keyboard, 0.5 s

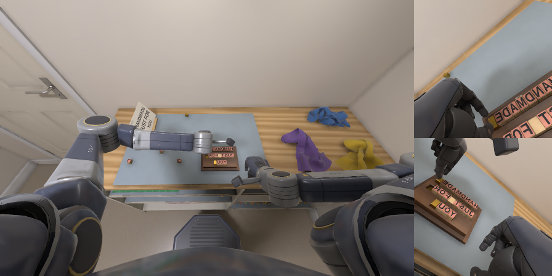R 169 553 210, 0 100 0, -1 0 100, 16, tips 15 25 124, 15 69 125, 7 44 75, -10 40 66, -21 39 60. L -1 589 365, 0 100 0, 0 0 -100, 3, tips 15 -34 124, 16 -60 125, 6 -44 72, -10 -40 65, -22 -39 58. Base. Head 0 54. Camera 663, 0 82 58, 100 0 0

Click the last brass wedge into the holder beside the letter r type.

L> r3 w2 z7 thumb 0 6 0 index -1 -7 0
